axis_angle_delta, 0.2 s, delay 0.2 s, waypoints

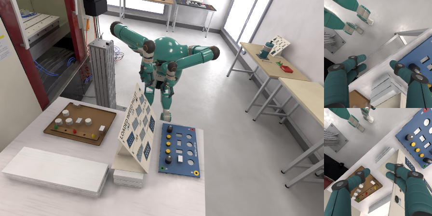R 491 -181 353, 1 0 -100, 79 61 0, 35, tips 0 -26 145, 12 25 146, -12 26 146. L 392 -4 194, -1 -1 -100, 83 55 -1, 53, tips 0 35 146, 12 -34 147, -12 -34 147. Base. Camera 1397 -250 969, -73 17 -67, 9 98 15

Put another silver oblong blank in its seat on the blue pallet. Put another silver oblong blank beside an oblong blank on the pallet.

right position: 0.3 0.2 -0.1; rotation: -0.21 0.29 0.94 0.8; gripper: 3.4; thumb: 0.0 0.1 0.0; index: 0.0 0.0 0.0; middle: 0.0 0.0 0.0
left position: 0.2 0.1 -0.1; rotation: -0.02 0.35 0.94 0.8; gripper: 5.2; thumb: 0.0 0.0 0.0; index: 0.0 0.0 0.0; middle: 0.0 0.0 0.0
base: -2.6 -0.9 -1.5
